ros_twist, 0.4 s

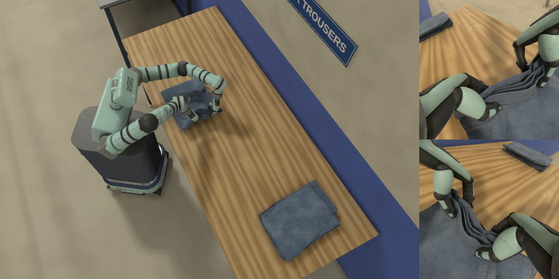R 518 96 83, 0 49 -87, 72 -61 -34, 9, tips 14 21 106, 18 43 106, 4 43 106. L 592 145 82, -48 8 -87, -48 81 34, 14, tips 17 -30 104, 18 -68 108, 8 -46 108. Base. Camera 769 -842 1710, -8 44 -90, 99 13 -3

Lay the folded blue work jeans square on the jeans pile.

right_twist: {linear: {x: -0.002, y: 0.001, z: 0.007}, angular: {x: 0.01, y: 0.02, z: 0.00}}
right_gripper: {position: 0.000}
right_thumb: {thumb_x: 0.000, thumb_y: 0.000, thumb_z: 0.000}
right_index: {index_x: 0.000, index_y: 0.000, index_z: 0.000}
right_middle: {middle_x: 0.000, middle_y: 0.000, middle_z: 0.000}
left_twist: {linear: {x: 0.000, y: 0.001, z: 0.007}, angular: {x: 0.03, y: 0.00, z: 0.00}}
left_gripper: {position: 0.000}
left_thumb: {thumb_x: 0.000, thumb_y: 0.000, thumb_z: 0.000}
left_index: {index_x: 0.000, index_y: 0.000, index_z: 0.000}
left_middle: {middle_x: 0.000, middle_y: 0.000, middle_z: 0.000}
cmd_vel: {linear: {x: 0.000, y: 0.000}, angular: {z: 0.000}}
